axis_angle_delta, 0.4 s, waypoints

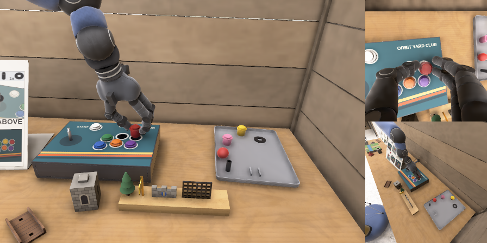R 401 -792 100, 9 -36 -93, -81 -57 15, 28, tips 0 -26 177, 15 24 178, -15 25 179. Base. Camera -149 -472 443, 65 -60 -47, -67 -75 3

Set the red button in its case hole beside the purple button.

position: 0.0 0.0 -1.2; rotation: -0.75 -0.21 -0.63 0.1; gripper: 2.5; thumb: 0.0 0.2 -0.1; index: 0.0 -0.1 0.0; middle: 0.0 -0.2 -0.1
base: 0.0 0.0 0.0
